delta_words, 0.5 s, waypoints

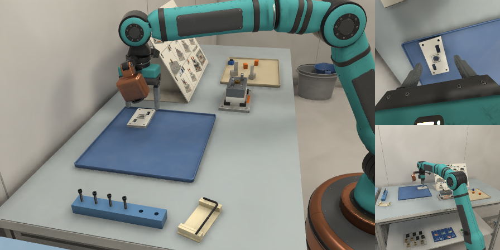R -142 441 930, 0 100 0, 97 0 -23, 80. Camera 495, -1 48 87, 100 2 0

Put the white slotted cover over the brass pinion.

R left 6 down 36 near 2 ccw 3
